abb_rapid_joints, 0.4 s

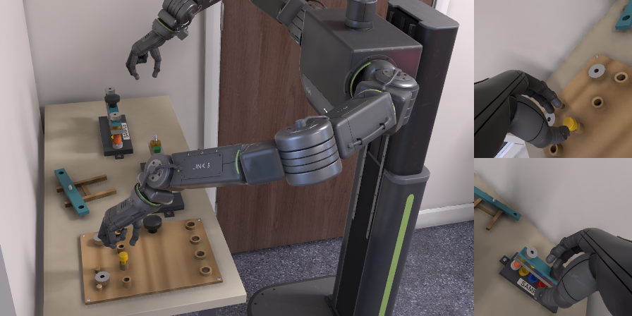R joints 126 75 -124 121 -110 60 -129, 494 -309 214, 0 0 -100, 100 1 0, 35, tips 13 16 105, 19 63 105, 5 63 105, -8 34 55, -18 33 50. L joints 97 41 -120 90 61 -38 59, 615 193 71, -1 0 -100, -99 17 1, 25, tips 13 -21 104, 20 -59 105, 6 -58 105, -8 -33 55, -18 -33 50. Torso joints 706. Base. Camera 666 1125 856, -25 -81 -53, -96 27 4
T_ROB_R: MoveAbsJ [126.1,75.3,-124.0,121.5,-110.3,60.5,-128.7], vmax, fine, tool0;
T_ROB_R: g_MoveTo 34.7;
T_ROB_R: Set_thumb [12.7,15.5,104.6];
T_ROB_R: Set_index [19.5,62.9,105.1];
T_ROB_R: Set_middle [5.1,62.9,105.0];
T_ROB_R: Set_ring [-7.9,34.1,55.3];
T_ROB_R: Set_little [-17.5,33.1,50.0];
T_ROB_L: MoveAbsJ [96.8,41.3,-120.2,90.3,60.9,-38.5,59.2], vmax, fine, tool0;
T_ROB_L: g_MoveTo 25.4;
T_ROB_L: Set_thumb [12.6,-20.6,104.3];
T_ROB_L: Set_index [19.7,-58.6,105.5];
T_ROB_L: Set_middle [5.8,-58.4,105.3];
T_ROB_L: Set_ring [-8.1,-33.3,55.3];
T_ROB_L: Set_little [-17.6,-33.2,49.7];
Set_torso [706.2];
Set_base [0.0,0.0,0.0];

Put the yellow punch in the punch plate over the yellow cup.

T_ROB_R: Set_thumb [12.8,15.3,104.6];
T_ROB_R: Set_middle [5.1,63.0,105.0];
T_ROB_R: Set_little [-17.8,33.2,50.0];
T_ROB_L: MoveAbsJ [95.3,41.1,-120.2,89.2,59.4,-37.5,59.7], vmax, fine, tool0;
T_ROB_L: g_MoveTo 25.2;
T_ROB_L: Set_thumb [12.7,-20.9,104.3];
T_ROB_L: Set_index [19.6,-58.6,105.5];
T_ROB_L: Set_middle [5.8,-58.5,105.3];
T_ROB_L: Set_little [-17.4,-33.2,49.8];
Set_base [0.0,0.1,0.0];
